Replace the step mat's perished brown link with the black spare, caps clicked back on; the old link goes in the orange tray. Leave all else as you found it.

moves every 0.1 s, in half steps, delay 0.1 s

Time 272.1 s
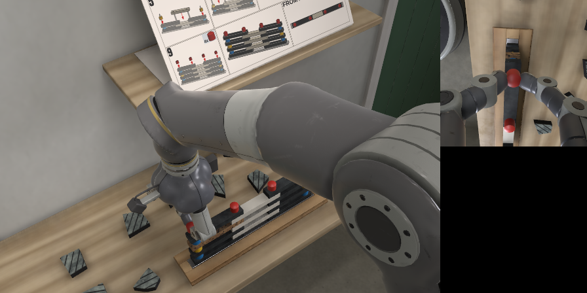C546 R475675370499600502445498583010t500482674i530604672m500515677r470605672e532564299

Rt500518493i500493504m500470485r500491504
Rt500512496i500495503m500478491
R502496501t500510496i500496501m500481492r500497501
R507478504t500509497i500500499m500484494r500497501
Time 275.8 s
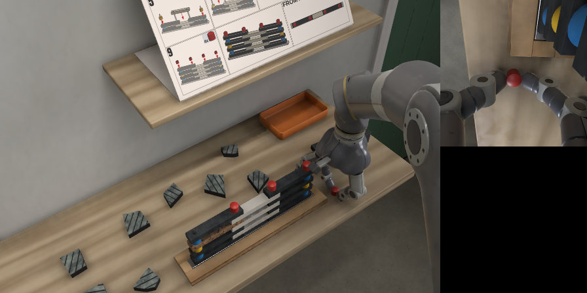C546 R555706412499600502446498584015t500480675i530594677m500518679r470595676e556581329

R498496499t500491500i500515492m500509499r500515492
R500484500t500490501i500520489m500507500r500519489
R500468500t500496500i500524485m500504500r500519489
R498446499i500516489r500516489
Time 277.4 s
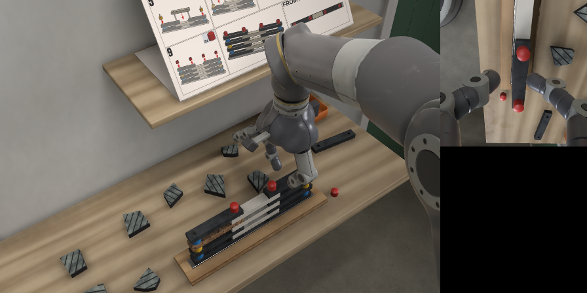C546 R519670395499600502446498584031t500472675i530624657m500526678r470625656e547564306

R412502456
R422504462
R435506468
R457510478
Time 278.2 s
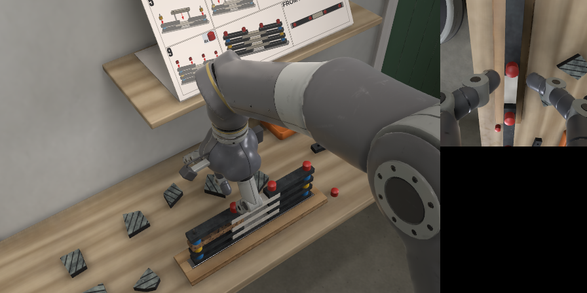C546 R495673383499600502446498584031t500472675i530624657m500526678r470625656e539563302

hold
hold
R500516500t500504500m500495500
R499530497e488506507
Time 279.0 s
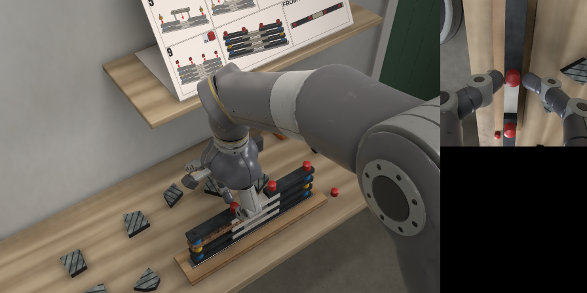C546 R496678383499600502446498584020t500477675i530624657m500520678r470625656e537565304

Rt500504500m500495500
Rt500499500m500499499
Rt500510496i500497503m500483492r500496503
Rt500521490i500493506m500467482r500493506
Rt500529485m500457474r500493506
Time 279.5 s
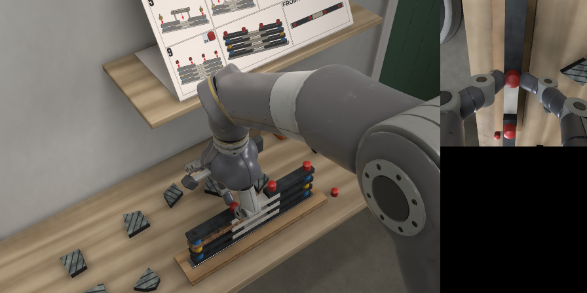C546 R495679383499600502446498584013t500479675i530624658m500516677r470623658e537565304

Rt500528486i500492506m500459475r500492506
R498494496i500492506r500492506
R496488495i500492506r500492506
R495480497i500492505m500459475r500492505
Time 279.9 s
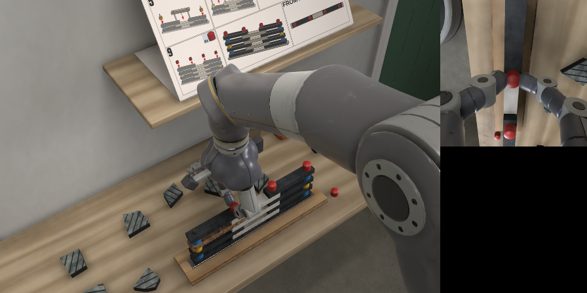C546 R495679383499600502446498584011t500481674i530614666m500515677r470614666e537565304

R497476498i500492505r500492505
R500486500t500525489i500492505m500461478r500492505
Rt500519492i500492505m500468484r500492505
Rt500514495i500492505m500476489r500492505
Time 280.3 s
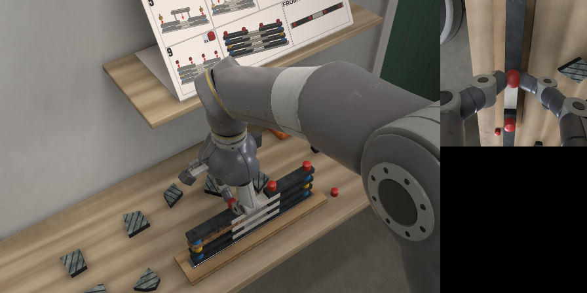C546 R495675383499600502445498584011t500481674i530604672m500515677r470604672e538564302

Rt500511496i500493504m500481492r500493504
R502498501t500510497i500496502m500483493r500496502
R508480503t500508498i500499500m500486495r500499500
R517462507t500506498i500501499m500489496
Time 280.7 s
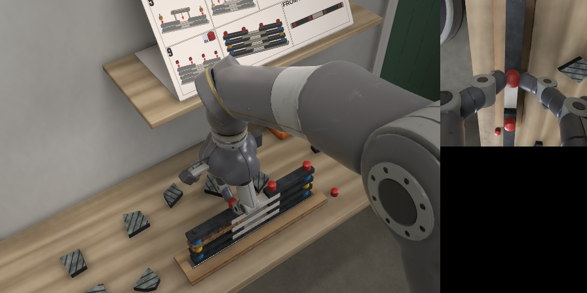C546 R495674383499600502445498584012t500480675i530597676m500515677r470597676e538564302

R543462519t500506498i500500499m500491497r500500499
R569472534t500505498i500499500m500492497r500499500
R583486541t500506498i500497501m500491497r500497501
R588496542m500489496r500498501
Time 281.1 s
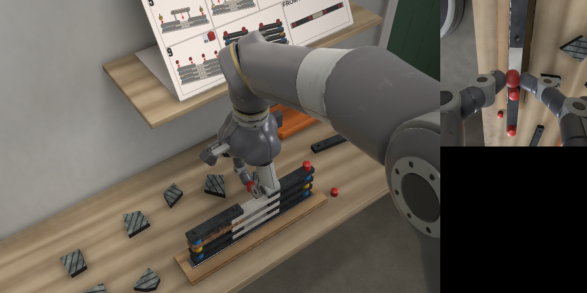C546 R507667388499600502446498584013t500479675i530596676m500516678r470596676e542562301

R590500541t500507497m500488495
R590500541t500506498m500491496
R590504541m500490496
R590510541t500505498m500492497
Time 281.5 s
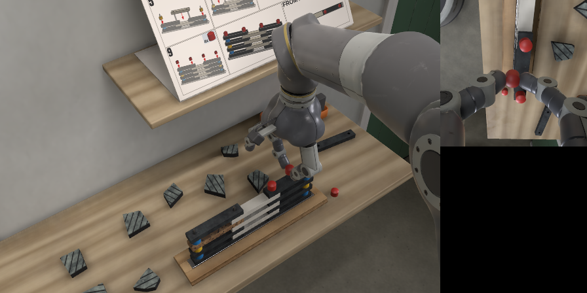C546 R527667398499600502446498584013t500480675i530595676m500516678r470594676e547563305

R588518542t500506498m500490496
R584528540t500505498m500492497
R579542536t500504499m500493498
R573554534t500503499i500502499m500495498r500503499
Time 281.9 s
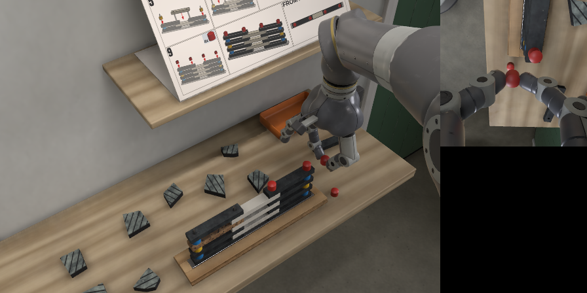C546 R546672407499600501445498584013t500479675i530595676m500516678r470594676e553567312

R560568528i500504498m500494498r500504498
R548580522i500505498r500505498
R532590514t500505498i500502499m500492497r500502499
R521592509t500506498i500499500m500491497r500499500
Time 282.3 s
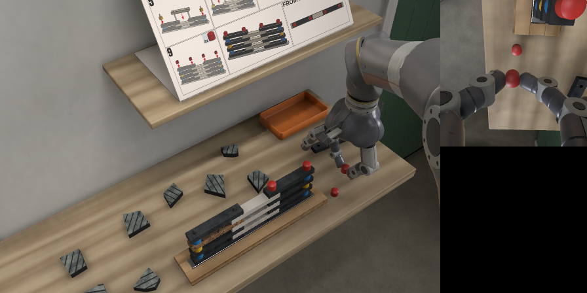C546 R559688413499600501446498584014t500479675i530599674m500516678r470599675e557574322

R509578504i500497501m500490496
R503560502t500507497m500488495r500497501
R500536500t500508497i500498501m500487495
R500518500t500507498m500489496r500498501
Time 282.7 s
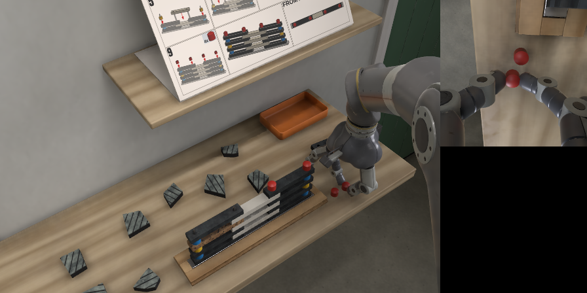C546 R561704414499600501446498584013t500480675i530596675m500516677r470596675e558581330

Rt500506498m500491497
Rt500503499m500495498
Ri500503499r500503499
Rt500503499i500505498r500505498
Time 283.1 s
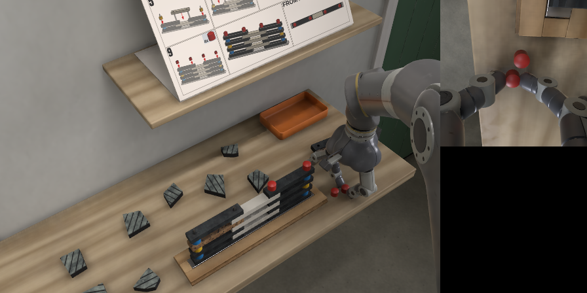C546 R561706414499600502446498584013t500479675i530595676m500516678r470595676e558582330

Rt500502500i500504498m500496499r500504498
R500502500t500501500i500499500m500498500r500499500
Rt500499500i500496501m500501500r500496502
Rt500498500m500502500
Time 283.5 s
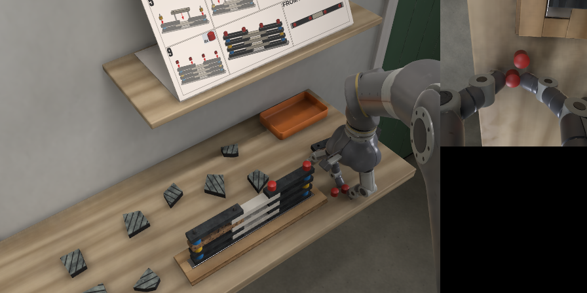C546 R561706414499600502446498584015t500479676i530598675m500517678r470598675e558582330

Rt500497500i500498501m500503500r500498501
Rt500496500m500504500
R500496500t500495500i500512494m500507500r500514492
R500484500i500517491r500519489
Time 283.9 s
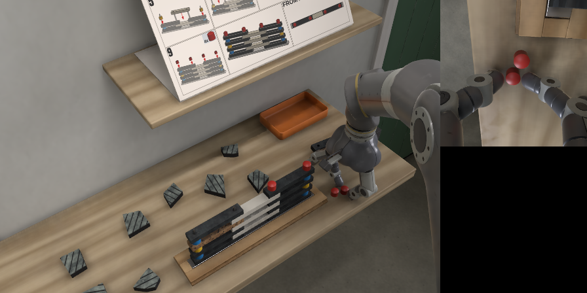C546 R561706414499600502446498584021t500476676i530595676m500520678r470595676e558582330

R498466499i500521488r500523486
R497444498i500518488r500517488
R493424496i500512490r500511492
R483410493i500507494r500505496
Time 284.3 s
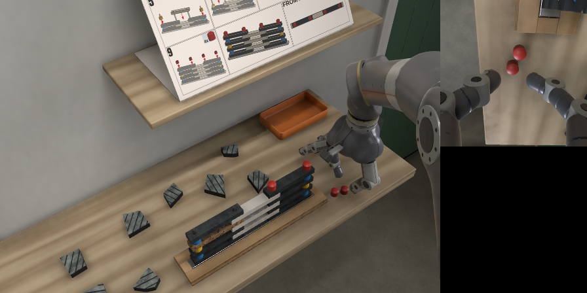C546 R560696413499600502445498584030t500473676i530619662m500525678r470620661e558578327

R467406488i500504496r500504496
R447414482
R431428473i500501499r500503497
R416450468r500503497
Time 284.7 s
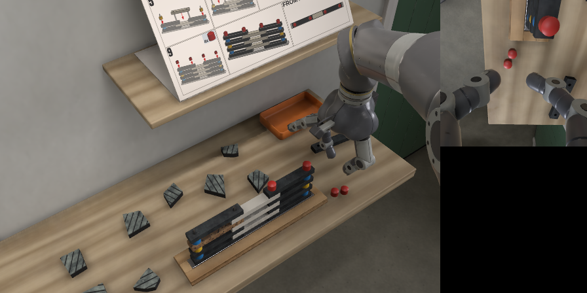C546 R551676410499600503446497584030t500472676i530624657m500525678r470621660e556571318

R406468464
R402484463
R402496463
R412502465r500503497
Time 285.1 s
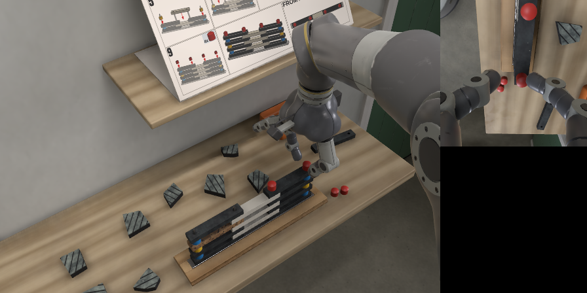C546 R530670402499600502446498584030t500472676i530625657m500525678r470621661e549566310

R430506472
R453510483
R473512489r500503497
R489508495
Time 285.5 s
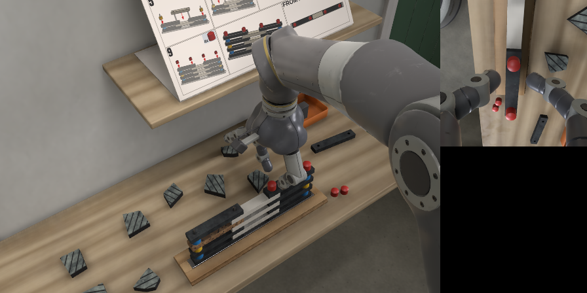C546 R516672397499600502446498584030t500472676i530625657m500525678r470619662e544565308

Rr500503497
R500500500r500506494
hold
R500502500t500504500m500496500
R500516500m500495500
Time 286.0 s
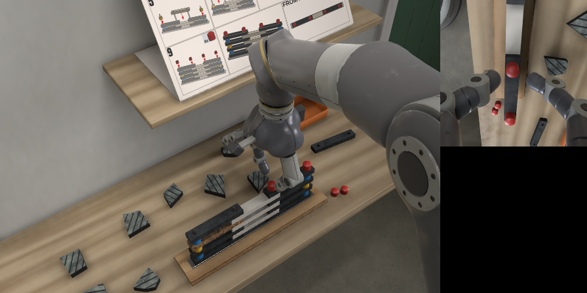C546 R515672396499600502446498584030t500472676i530625657m500525678r470618662e544565308

R498530499t500505500m500495500
R498528499t500504500m500495500
R500518500t500504500m500495500
R500508500t500504500m500495500
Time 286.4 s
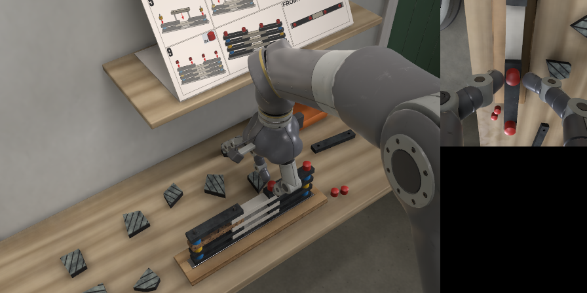C546 R515677396499600502446498584020t500477676i530625657m500520678r470619662e543566310

Rt500504500m500495500
Rt500505498i500499501m500492497r500505495
Rt500516493i500494505m500475488r500502498
Rt500526487i500493506m500461477r500499501
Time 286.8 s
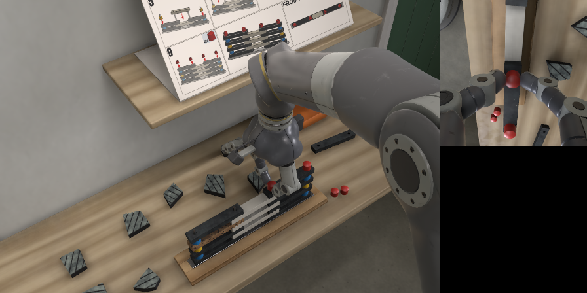C546 R515678396499600502446498584014t500479676i530624657m500516678r470619662e543567310

Rt500529485i500492506m500457473r500495504
Ri500492506r500494504
Ri500492506r500494505
R503494502i500492505r500494504
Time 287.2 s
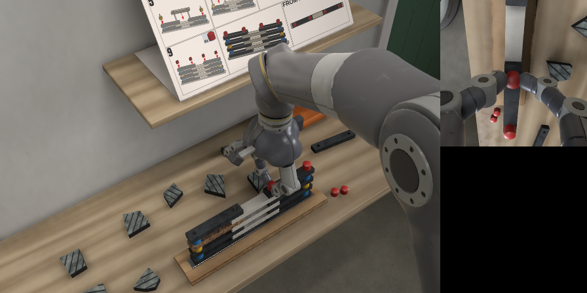C546 R515679396499600502446498584011t500481675i530615665m500515677r470612667e543567310

R505490503i500492505r500492505
R505482503i500492505
R503476499i500492505r500495503
R500486500i500492505r500496502
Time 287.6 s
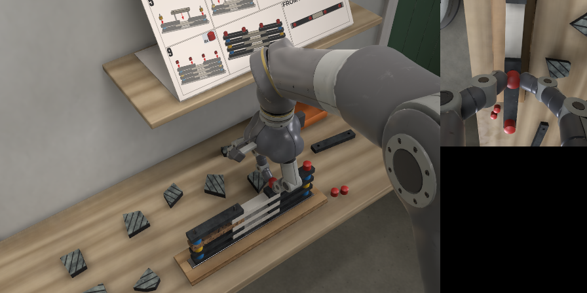C546 R516676396499600502445498584011t500481674i530605671m500515677r470605672e544566309

Ri500492504
hold
Rr500497501
R501496498t500526488i500497501m500460477r500496502
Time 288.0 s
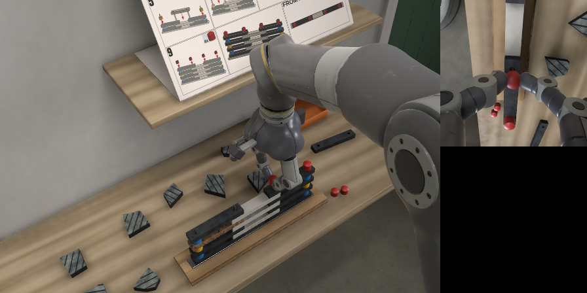C546 R516675396499600502446498584011t500481674i530597675m500515677r470601674e544566309

R506478502t500520491m500467482r500496502
R519462508t500517494m500472487r500496502
R547462519t500514495m500476489
R575472531t500513496m500479491
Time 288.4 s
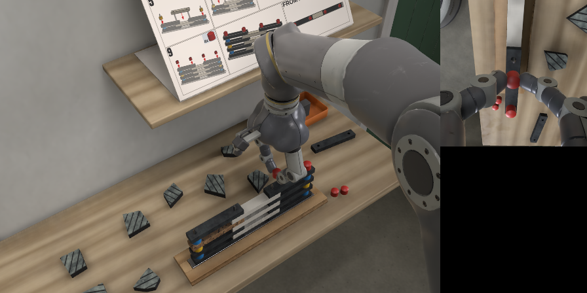C546 R519669398499600502445498584011t500481675i530594676m500516678r470596676e545565308

R593488538t500512496m500481492
R595504537t500511496m500482493r500499500
R595516537t500510496m500483493
R591524540m500484493
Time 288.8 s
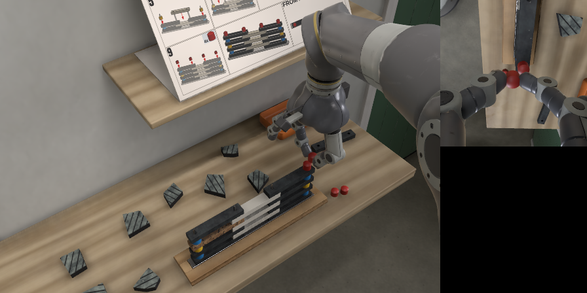C546 R539668406499600502445498584012t500480675i530594676m500516678r470595677e551566311

R586540536
R581554533t500509497m500485494e518528538
R569568527
R555580522
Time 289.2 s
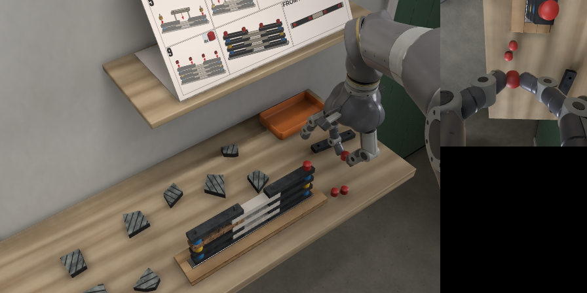C546 R558678414499600501445498584012t500480675i530594676m500516678r470595676e556572320

R539592517
R525596509
R511582502m500486494
R503562499
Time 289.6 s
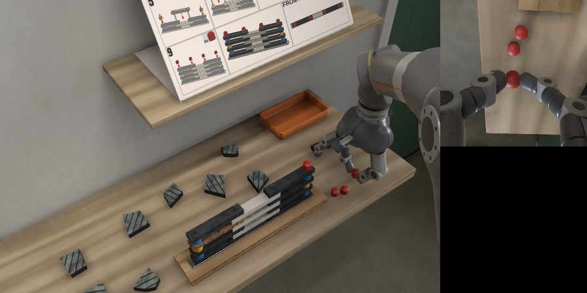C546 R566698417499600501445499584012t500480676i530594676m500516678r470595676e560580329

R500538500
R500520500
R498506499
hold
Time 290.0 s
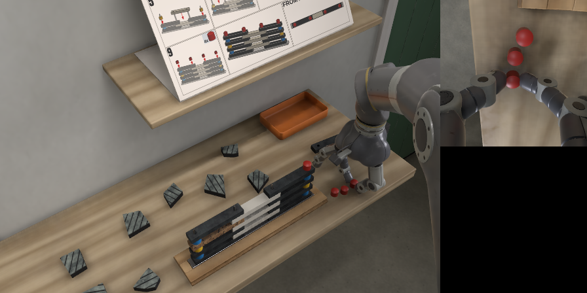C546 R566706417499600501446498584013t500480676i530594676m500516678r470595676e560584332

hold
R500500500
Rt500507498m500489496
R500502500t500502499m500496499
Rt500499500m500501500
Rt500498500m500502500
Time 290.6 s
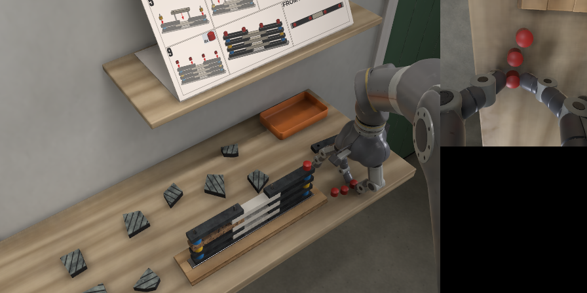C546 R566706417499600502446498584013t500480676i530594676m500516678r470595676e560584332

Rt500497500m500503500
Rt500495500m500504500
R500496500t500492500i500514493m500507500r500515492
R500484500t500491500i500517491r500517491
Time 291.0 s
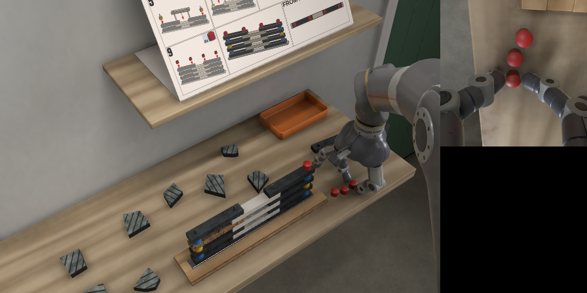C546 R566706417499600502446498584019t500477676i530594676m500520678r470595676e560584332

R500468500t500496500i500517490r500517490
R498446499t500499500i500516489r500516489
R494428498t500502500i500514490r500514490
R485414497i500511492r500510492
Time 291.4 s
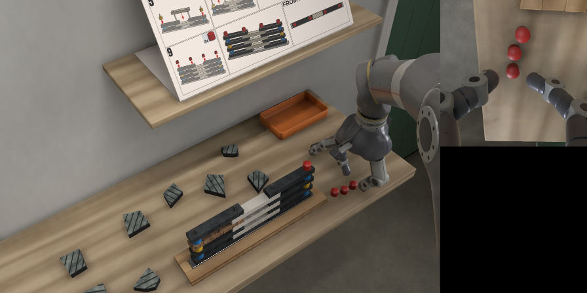C546 R566699417499600502446498584032t500471676i530613666m500525678r470614666e560581330

R474408492r500505496
R456414490i500502498r500502498
R438426485r500503497
R421446481i500502498
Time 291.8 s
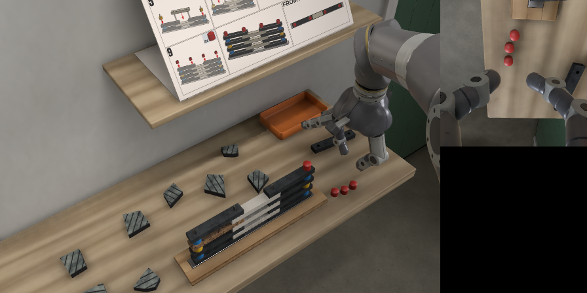C546 R560679415499600503446497584030t500472676i530623659m500526678r470623658e557574322

R413464478i500503497r500501499
R418482479
R430498482
R456508490
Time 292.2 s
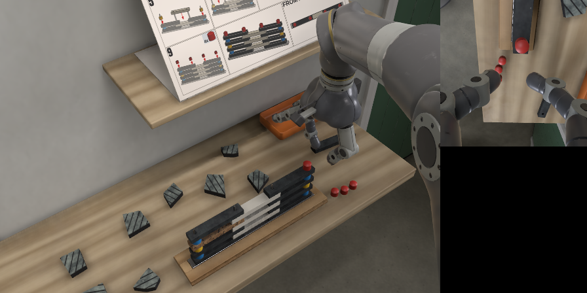C546 R542670411499600502446498584030t500472676i530622659m500526678r470625657e551570316

R479514496
R492510497
hold
hold
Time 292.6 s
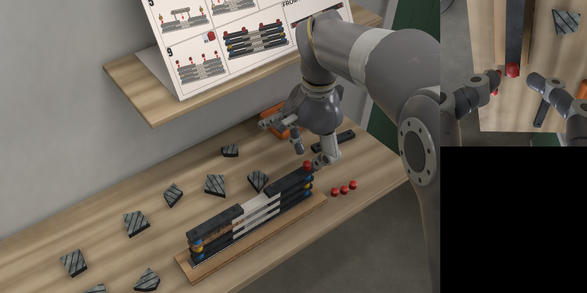C546 R535673409499600502446498584030t500472676i530622659m500526678r470625657e549570316

hold
R502516501t500504500i500502498m500495499
R503532499m500494499
R501530498t500504500m500494500
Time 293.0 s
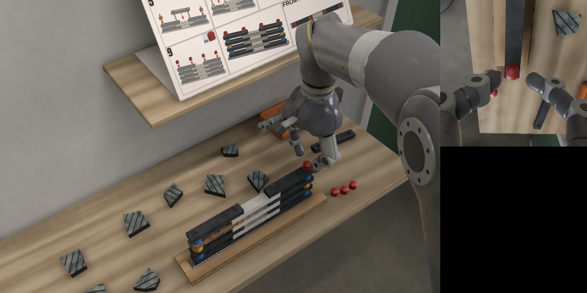C546 R535675409499600502445498584027t500474676i530622660m500524678r470625657e549570316

R500518500t500504500i500503497m500495500
R500508500t500504500m500496500
Rt500504500m500495500
Rt500504500m500495500
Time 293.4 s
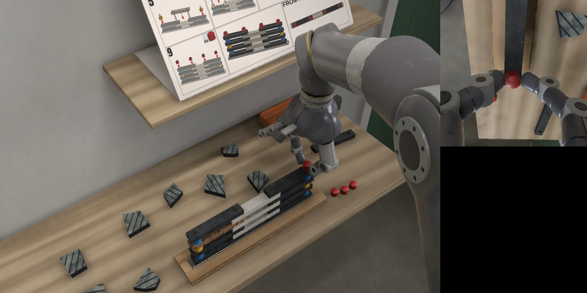C546 R535679409499600502446498584017t500478676i530621661m500518678r470625657e549571318

Rt500504498m500492497r500499501
Rt500516493i500501499m500475488r500494505
Rt500526487i500497503m500461477r500493506
Rt500528486i500493505m500458474r500493506
Rt500529486i500492506m500458474r500492506
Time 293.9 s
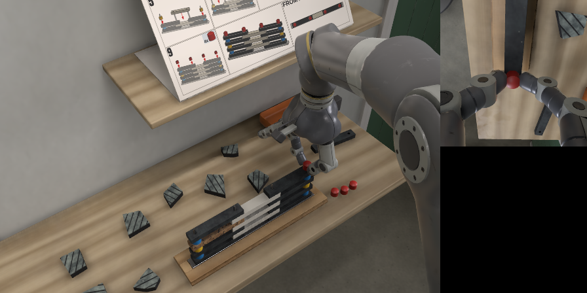C546 R535679409499600502446498584011t500481675i530618663m500515677r470620661e549571318

R503494502t500528486i500492505r500492506
R505490503i500492505r500492506
R505480503i500492505r500492505
R503472502i500492505r500492505
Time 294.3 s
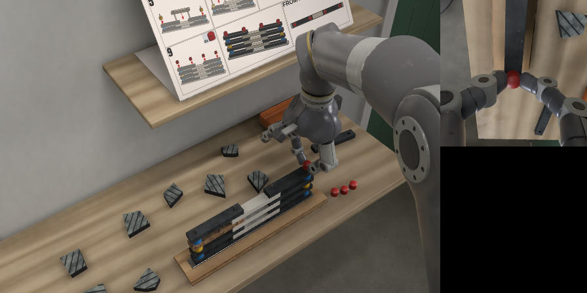C546 R536678409499600502445498584011t500481675i530608670m500515677r470611668e549571318

Ri500492504m500457474r500493504
R500498500r500493504
hold
Ri500495502r500495502
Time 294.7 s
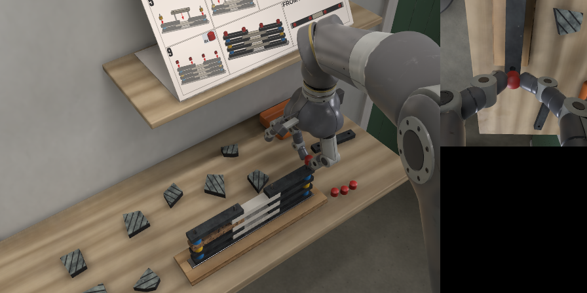C546 R536675410499600502446498584011t500481675i530599674m500515677r470602673e549570317

R500496500t500525488m500460477r500496502
R502478501t500520491i500496502m500467482r500496502
R512460503t500516494m500472487r500496502
R543462512t500514495m500476489r500497501
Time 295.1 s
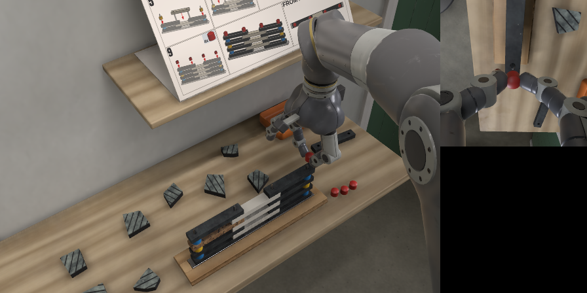C546 R536672410499600502445498584011t500481675i530595676m500516677r470597676e549570316

R572478522t500512496m500479491
R589500526t500511496m500481492
R590520527t500511496m500482492
R585542523t500510496m500483493
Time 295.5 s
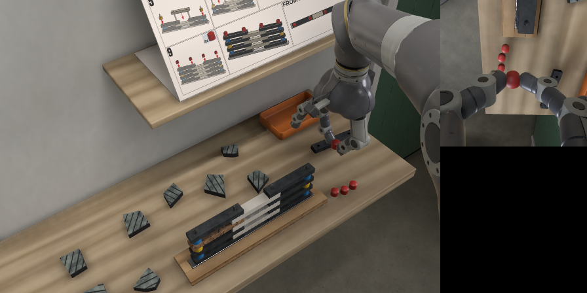C546 R553668414499600502445498584012t500480675i530594677m500516678r470594676e554570318

R577558522m500484493
R563572518t500509497m500485494
R549584513
R532594509
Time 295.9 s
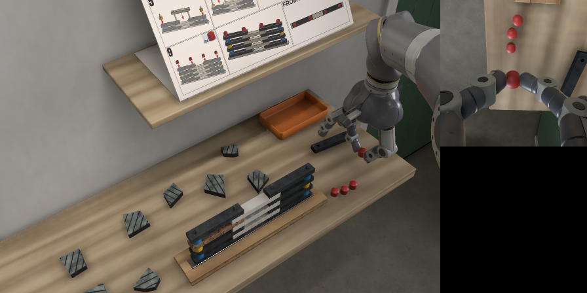C546 R569683419499600501446498584012t500480675i530594677m500516678r470594676e561577325

R520594506
R511580502m500486494
R503562499t500509497
R498538499
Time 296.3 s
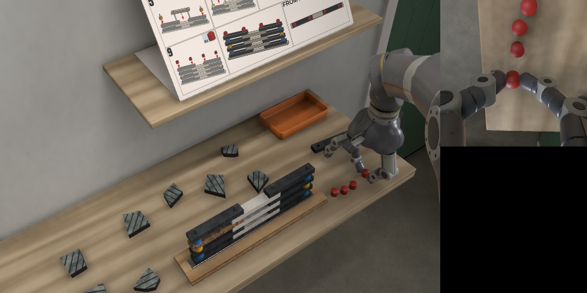C546 R573702420499600501446498584013t500480675i530594677m500516678r470594676e564584333

R498518499
R500504500
hold
R500500500
hold
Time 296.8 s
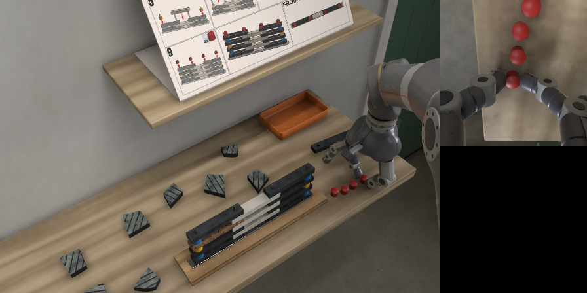C546 R573706420499600502446498584013t500480675i530594677m500516678r470594676e564586334

Rt500507498m500489496
R500500500t500502499m500496499
R500502500t500499500m500501500
Rt500498500m500502500
Rt500497500m500503500
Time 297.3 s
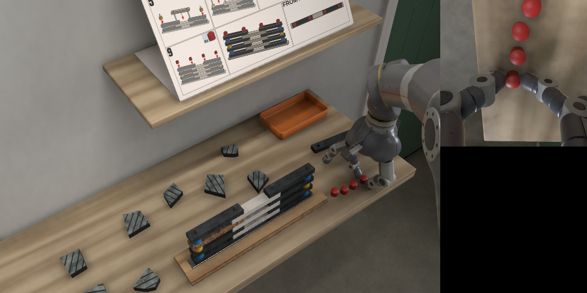C546 R573706420499600502446498584015t500479676i530594677m500518678r470594676e564586334

R500500500t500495500m500504500
R500496500t500490500i500515492m500509500r500515492
R500484500t500489500i500520489r500517491
R500466500t500495500i500523485r500517490
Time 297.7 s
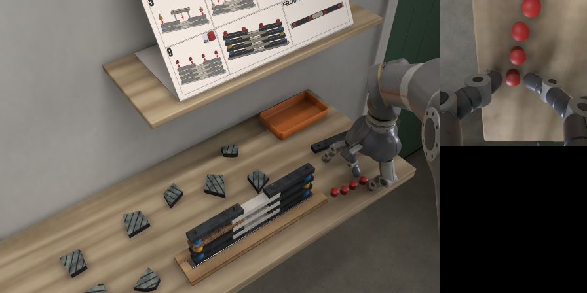C546 R573705420499600502446498584028t500473676i530601673m500524678r470601673e564586334

R497442498t500499500i500516489r500516489
R492424494i500511491r500514490
R476412489i500507495r500510492
R458410479r500505496
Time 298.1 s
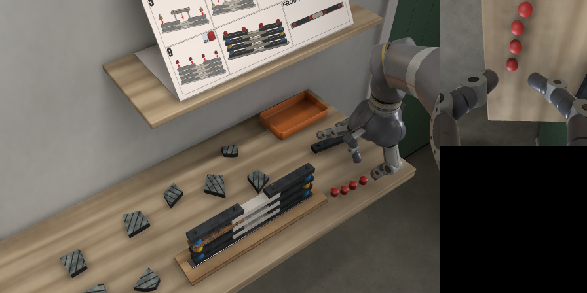C546 R571691419499600502446498584035t500469676i530622660m500527678r470622660e563581330

R441420470i500504496r500503497
R426434463i500502498
R414452459
R407468455
